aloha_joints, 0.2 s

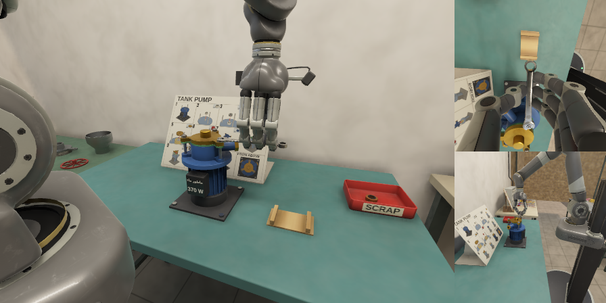R joints -21 14 -23 113 -14 68 134, 510 5 211, -7 -2 -100, -91 -40 7, 7, tips 0 -17 176, 30 12 177, 0 13 177, -30 13 178. Torso joints 732. Camera 104 -285 371, 66 66 -36, 70 -71 -2
[-0.372, 0.245, -0.394, 1.969, -0.242, 1.191, 2.339, 0.05, 0.000, -0.017, 0.176, 0.030, 0.012, 0.177, 0.000, 0.013, 0.177, -0.030, 0.013, 0.178, 0.732]

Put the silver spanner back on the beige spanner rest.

[-0.376, 0.233, -0.406, 1.990, -0.239, 1.192, 2.387, 0.00, 0.000, 0.009, 0.163, 0.030, 0.000, 0.172, 0.000, 0.002, 0.173, -0.030, 0.000, 0.172, 0.732]
